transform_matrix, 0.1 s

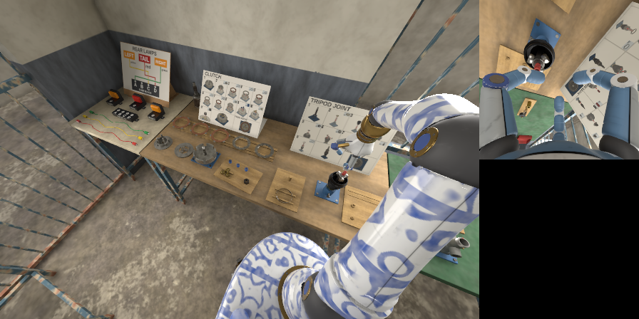R 560 -36 1021, 14 -4 -99, 99 2 14, 47, tips 0 -32 133, 27 16 133, -27 16 133. Base. Camera 6 182 1583, 54 25 -81, 42 -91 0
matrix: -0.011 0.990 0.141 0.560 0.999 0.017 -0.044 -0.036 -0.046 0.140 -0.989 1.021; gripper: 0.047; thumb: 0.000 -0.032 0.133; index: 0.027 0.016 0.133; middle: -0.027 0.016 0.133
base: 0.000 0.000 0.000

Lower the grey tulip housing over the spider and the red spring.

matrix: -0.280 0.937 0.211 0.590 0.952 0.299 -0.064 -0.022 -0.123 0.183 -0.975 1.024; gripper: 0.048; middle: -0.028 0.016 0.133
